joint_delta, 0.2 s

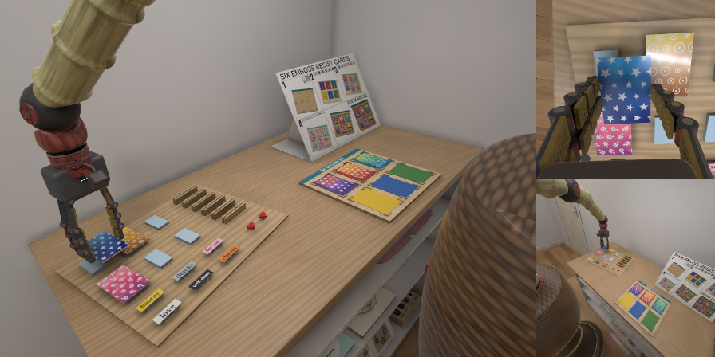R joints -23 56 35 38 0 50 14, 737 297 68, 1 0 -100, 16 -99 0, 59. Torso joints 410. Base. Camera 118 435 489, 61 -62 -49, -73 -68 -5

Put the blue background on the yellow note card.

R527421556573502458485496 B500500500
